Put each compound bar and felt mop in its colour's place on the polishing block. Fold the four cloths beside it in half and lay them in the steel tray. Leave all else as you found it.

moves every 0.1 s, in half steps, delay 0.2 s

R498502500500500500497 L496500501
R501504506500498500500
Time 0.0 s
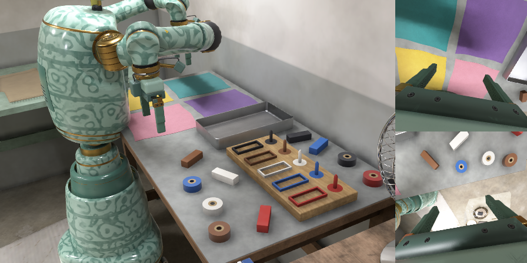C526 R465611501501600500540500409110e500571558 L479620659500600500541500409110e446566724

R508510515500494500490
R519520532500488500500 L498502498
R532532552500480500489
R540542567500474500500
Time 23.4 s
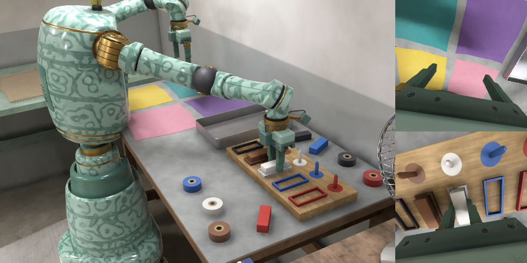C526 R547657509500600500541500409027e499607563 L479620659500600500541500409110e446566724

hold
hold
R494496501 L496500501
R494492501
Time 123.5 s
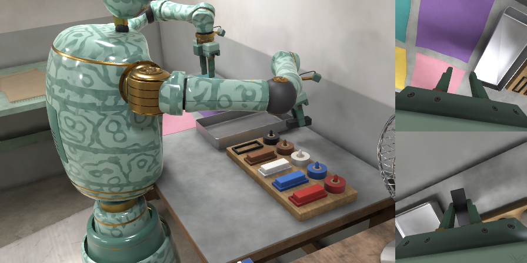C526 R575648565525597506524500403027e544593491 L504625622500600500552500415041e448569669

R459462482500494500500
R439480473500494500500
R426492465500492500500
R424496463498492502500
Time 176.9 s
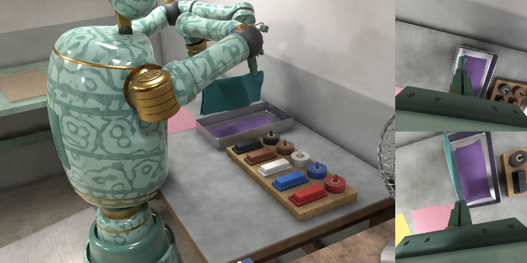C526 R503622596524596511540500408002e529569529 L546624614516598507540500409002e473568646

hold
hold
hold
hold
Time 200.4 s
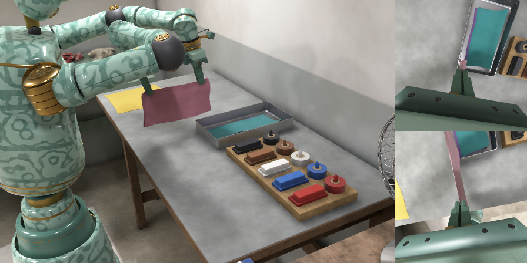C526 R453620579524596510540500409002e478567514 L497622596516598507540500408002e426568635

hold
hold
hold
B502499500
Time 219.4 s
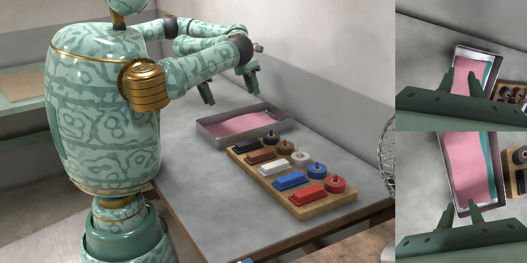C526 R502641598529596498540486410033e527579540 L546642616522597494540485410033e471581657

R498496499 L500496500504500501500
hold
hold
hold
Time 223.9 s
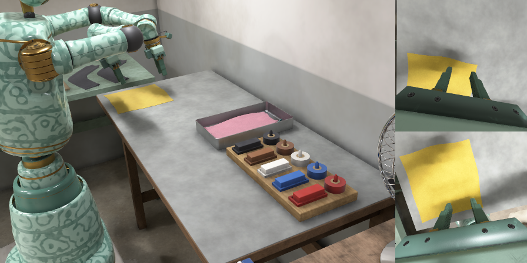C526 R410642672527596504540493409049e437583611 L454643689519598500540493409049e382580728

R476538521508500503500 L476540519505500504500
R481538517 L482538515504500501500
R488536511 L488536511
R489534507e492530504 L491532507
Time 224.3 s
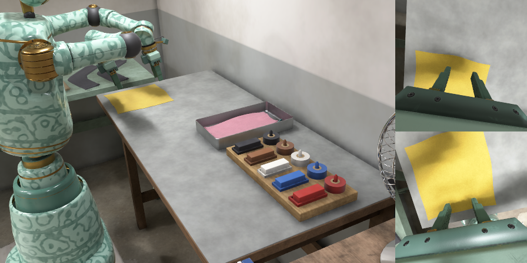C526 R405649677524597510540499408049e434589614 L449651694516599506540499409049e380582730

R492526504 L494524504
R495516502 L497514503
L497508501
hold
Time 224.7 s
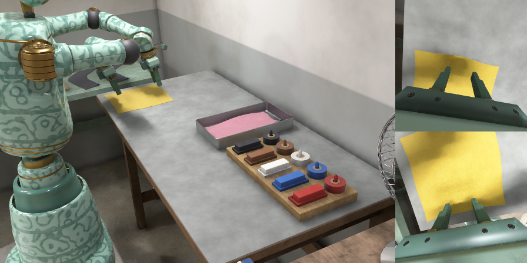C526 R403655679524597510540499408049e433594615 L447656695516598507541500409049e379585731

hold
R500502500
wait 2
R498504499
L498502499
hold
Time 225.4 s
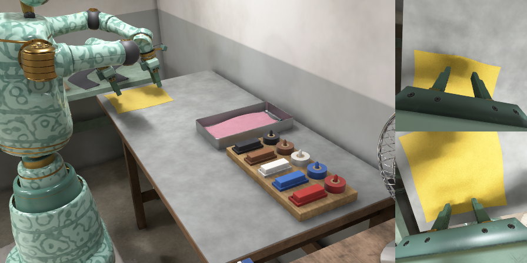C526 R403655679524597510540499408049e433595615 L447657696516598507541500409049e379585731

R500502500
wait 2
R498508499 L500508500
R498514499502500501500 L497516501
R498524499 L497526503
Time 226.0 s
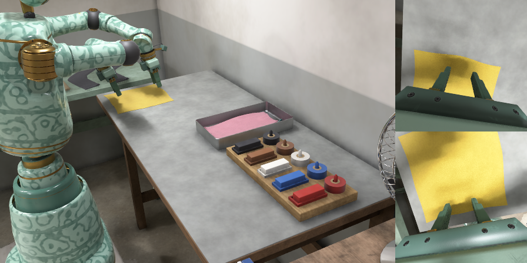C526 R403656679524597510540500408049e432595615 L447657696516598507541500409049e379585731

R498534499 L497532503502502501500
R498534499500498500500 L497534501
R498528499 L497530501
R499522497 L499524502
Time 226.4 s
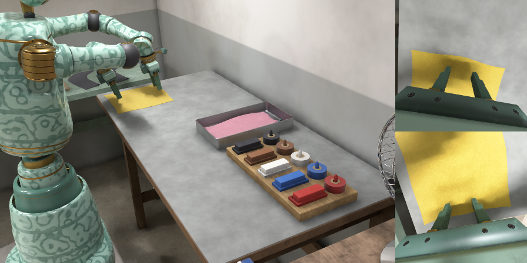C526 R402662679524597511540500409049e432599614 L446663696516598507540501408049e379588731

R499520497 L500520500
R500514500 L498514499
R500510500 L500508500
R498506499499500502503 L500508500
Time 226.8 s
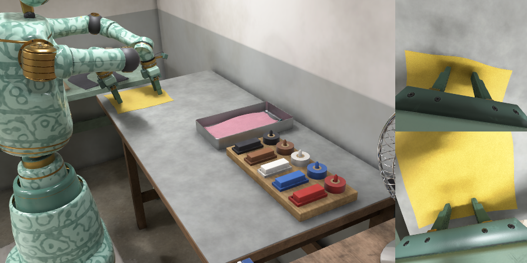C526 R402665679524597511541500409048e431601614 L446667696516598507540501408049e379591731

hold
R500506500500500500497
hold
hold
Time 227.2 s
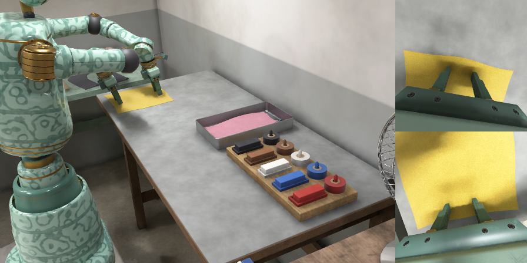C526 R402665679523597511541501409050e432602614 L446667696516598508540501408049e379591730

hold
R500508500499500502495 L500508500500498500494
hold
hold
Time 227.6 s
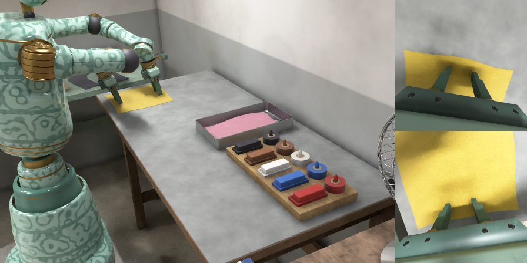C526 R402665679523597511541501409044e432602614 L446667696516598508540501408044e379591730

hold
R500508500500500500492 L498508499500500500493
hold
hold
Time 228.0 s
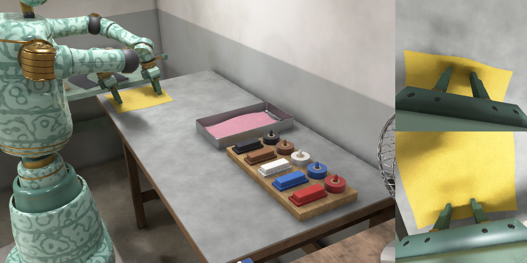C526 R402665679523597511541501409037e432602614 L446667696516598508540501408037e379591730

hold
R500508500500500500494 L500508500497500501493
hold
hold
hold
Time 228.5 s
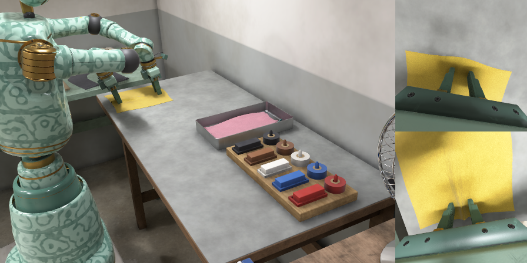C526 R402665679523597511541501409032e432602614 L446667696516598507540500408031e379591731

R500508500500500500492 L500508500500500500494
hold
hold
hold
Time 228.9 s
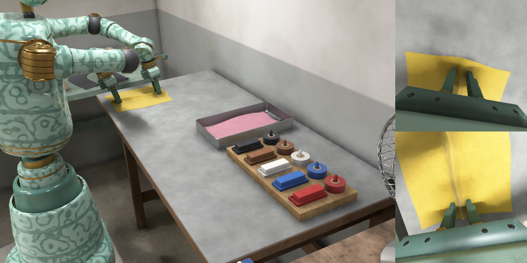C526 R402665679523597511541501409025e432602614 L446667696516598507540500408025e379591730

R500508500500500500494 L500508500500500500493
hold
hold
hold
R500508500499502502493 L500508500500500500493
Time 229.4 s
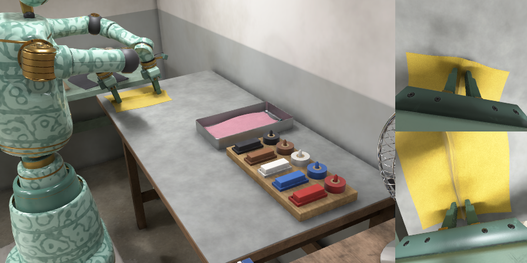C526 R402665679524596511541501409020e431602614 L446667696516598507540501408019e379591730

hold
R500508500500500500500
hold
R500508500500500500494 L499508502500500500495
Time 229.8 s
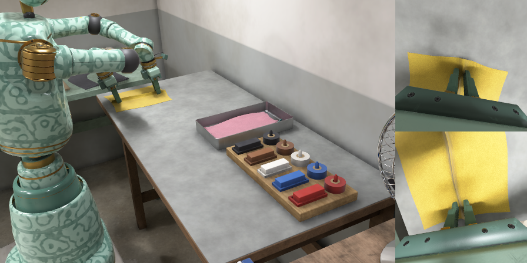C526 R402665679523597511541501409014e431602614 L446667696516598508540501408013e379591730

hold
hold
hold
R499508497500500500495 L500508500
hold
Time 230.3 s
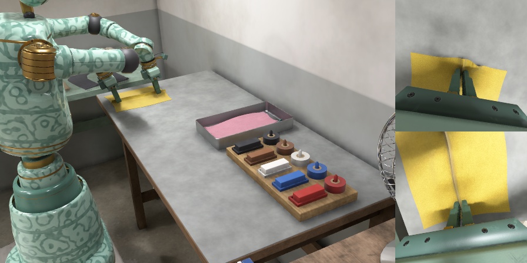C526 R402665679523597511541501409006e431602614 L446667696516598508540501408007e379591731

hold
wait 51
R501504498 L500504500
R501498498 L500498500
R501488498 L500488500500500500495
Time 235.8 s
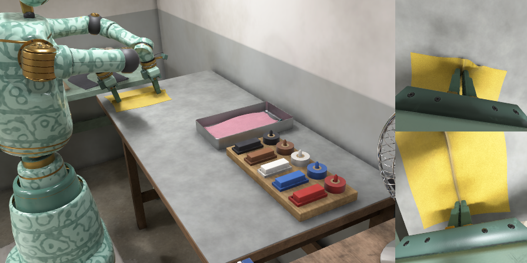C526 R402665679524596512541501409002e432601614 L446667696516598508540501408007e379591730

R499478497 L499478497
R499472497 L499470497
R501468498 L501468498
R503468499 L503468499
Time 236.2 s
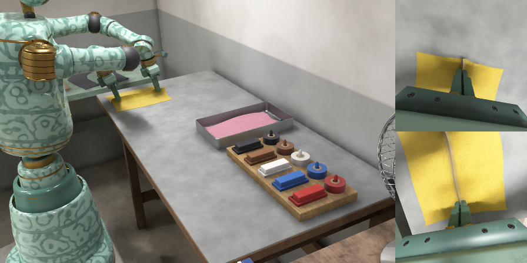C526 R402660678523597511541501409002e432598614 L446662696516598508540501408002e379588731

R500468500 L501470498
R500470500 L501470498
R501474498 L499474497
R501482498 L499482497
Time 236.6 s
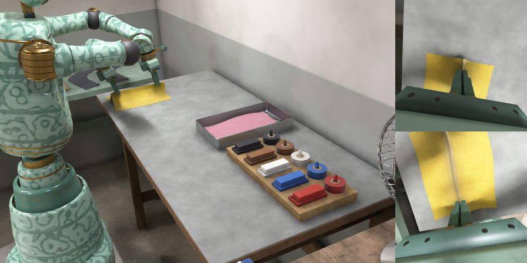C526 R403653678523597511541501409002e433593614 L447655696516598508540501408002e379584731

R501488498 L501490498
L500496500
hold
hold
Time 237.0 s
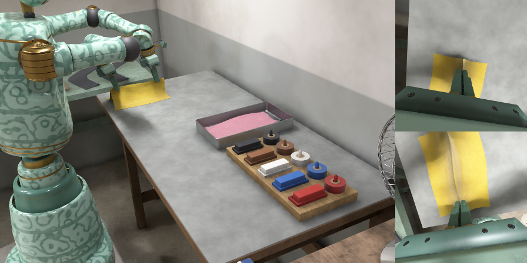C526 R403651678523597511541501409002e434591614 L447652696516598508540501408002e379582731

hold
R498496499 L499494497
R498486499 L499486497
R501470498e503482499 L501472498
R501460496 L501460496
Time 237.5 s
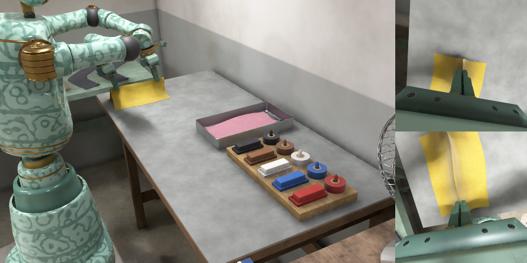C526 R403649678524597511541501409002e434590614 L447650696516598508540501408002e379581732

R501452496 L502452494
R501450496 L502450494
R501448496 L501450496
R502450494 L502450494
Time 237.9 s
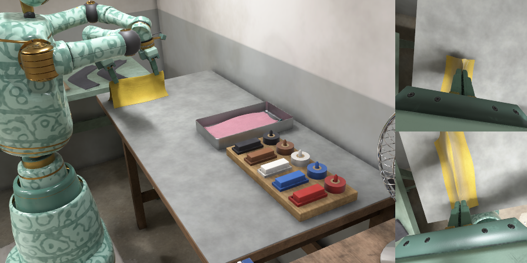C526 R403639677524597511541501409002e435583613 L447640695516598508540500408002e378576731

R507450487 L507450487
R512454479e514468479 L512454479
R521462465 L518462466
R527472454 L527472454
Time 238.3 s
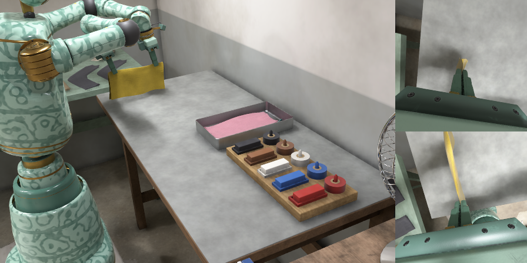C526 R405629675524597511541501409002e436575611 L449631693516598507540500409002e379570729

R531482447 L531482447
R533490444 L533490444
R533494444e531498443 L533494442
R533496442 L535494442e534504451
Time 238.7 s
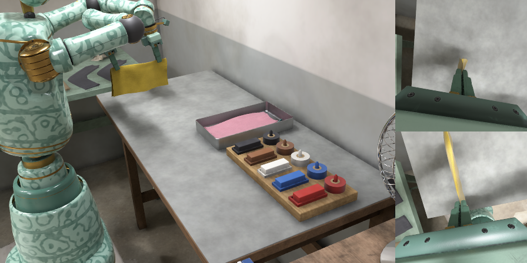C526 R411625665524596511541501409002e443571600 L455626682516599508540501408002e387567721

R533496442 L533494444
R533494442 L533494444
R531492443 L533492442
R531494443 L533492442
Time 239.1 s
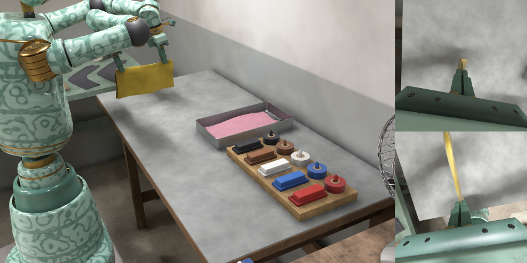C526 R418623653524597511541501409002e448571588 L462625670515599507540501408002e394568709

R533494444e514500435 L532494446
R531494447e514508435 L531494449
R522498461e508504452 L524496462
R513500475 L515498476
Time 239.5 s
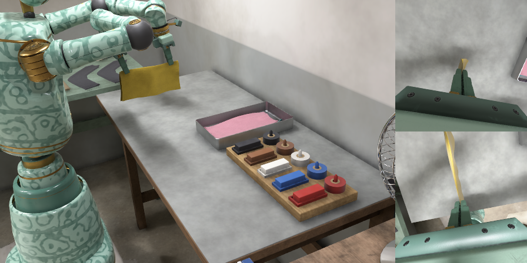C526 R426621640523597511541501409002e452572574 L469623657515599507540501408002e399567696

R504500489 L506500489
hold
hold
hold
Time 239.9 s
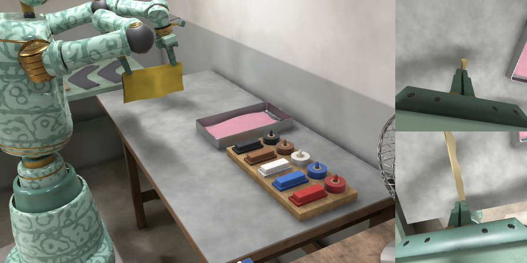C526 R427621638524596511541500409002e452572570 L470623655516598507540500408002e400568692

hold
hold
hold
B502497500
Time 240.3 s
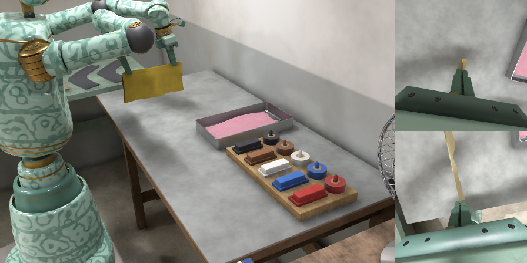C526 R427621638524597511541500409002e452572570 L470623655516598507540500408002e400568692

B504492500
B507487500
B509483500
B511480500
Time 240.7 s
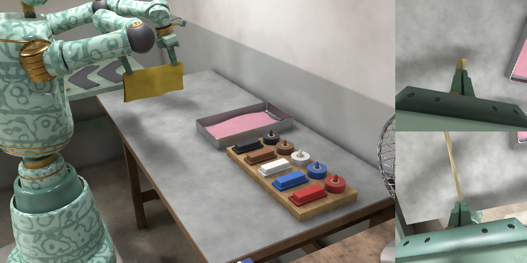C526 R430621635524596511541500409002e454572568 L474623653516598507540500408002e403568690

R497500501 B513476501
B515473501
R483494511498500499500 B516470501
B518466500
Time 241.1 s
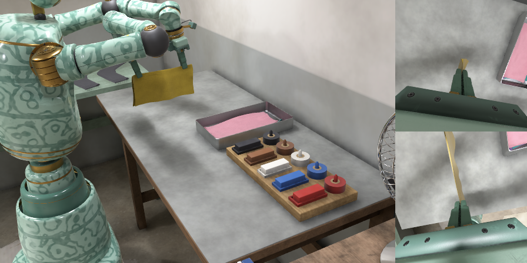C526 R439621629523597511541501409002e463570563 L483623646516598508541501409002e411567685

B520462500
R498502499 B521460500
B522458500
L492500504 B523457500
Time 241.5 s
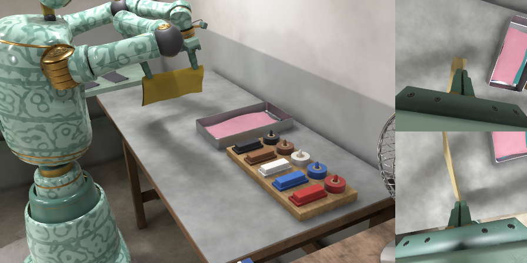C526 R452621618523597511541501409002e476570553 L496623636516598508540501409002e424567676

B524455500
B524454500
B525454501
B525454501
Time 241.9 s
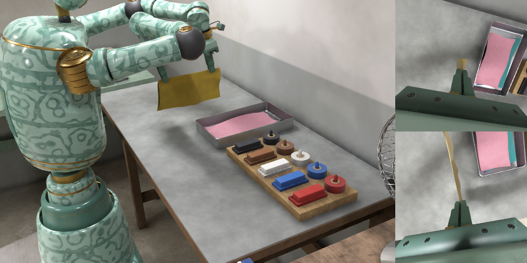C526 R470621604523597511541500409002e493570540 L514623622516598507541501409002e440567663

B524455500
B523455500
B523456500
B523458501
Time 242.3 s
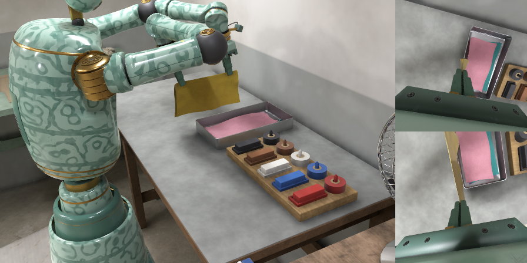C526 R482620592524596511541500409002e510570527 L526621609517598508541500409002e457567649

B522460500
B520462500
B518465500
B517468501
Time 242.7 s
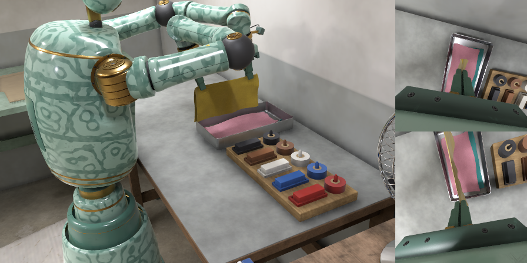C526 R501621581523597510541500409002e525571515 L545623599516598507541500409002e473568636

B516471500
B514474500
B511478500
B509482500
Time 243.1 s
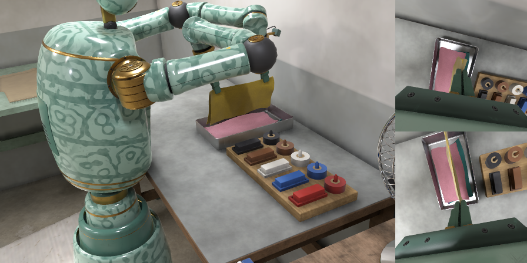C526 R511621572523597511541501409002e536571504 L555623590516598508541501409002e484567626

B507487500
B505491500
B503495500
hold
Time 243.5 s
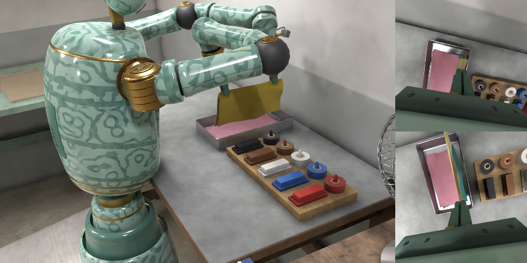C526 R517621568523597511541501409002e542571500 L560623586516598508541500409002e490567622

hold
hold
hold
hold
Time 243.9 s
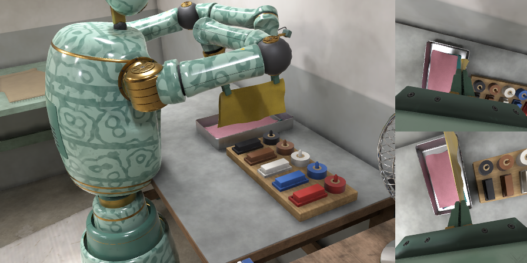C526 R517621568523597511541500409002e542571500 L560623586516598507541500409002e490567622

hold
hold
hold
hold
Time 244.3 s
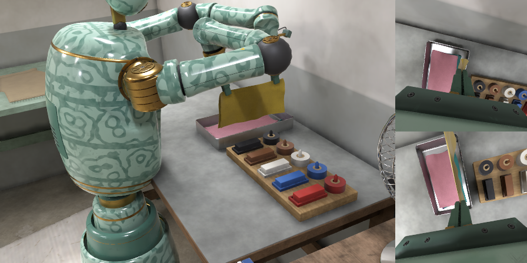C526 R517621568523597511541500409002e542571500 L560623586516598507541500409002e490567622

hold
hold
hold
hold
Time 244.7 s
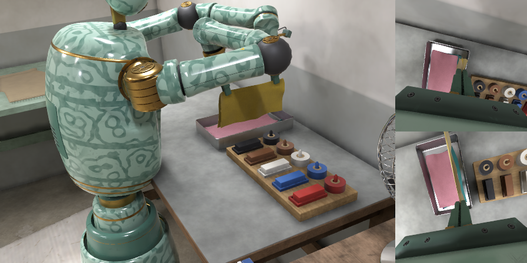C526 R517621568523597511541500409002e542571500 L560623586516598507541500409002e490567622

hold
hold
hold
hold
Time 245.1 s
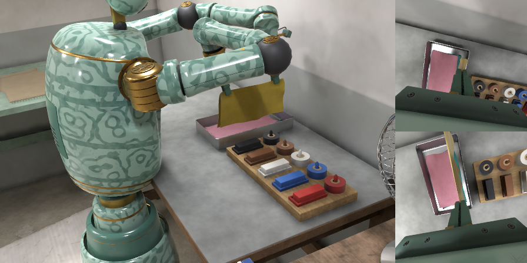C526 R517621568523597511541500409002e542571500 L560623586516598507541500409002e490567622

hold
hold
hold
hold
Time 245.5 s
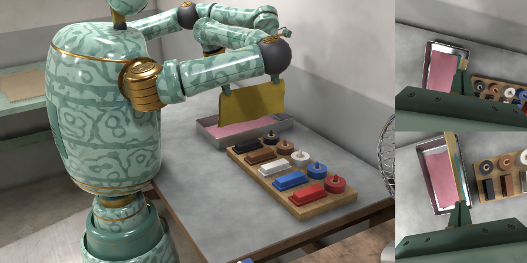C526 R517621568523597511541500409002e542571500 L560623586516598507541500409002e490567622

hold
hold
hold
hold
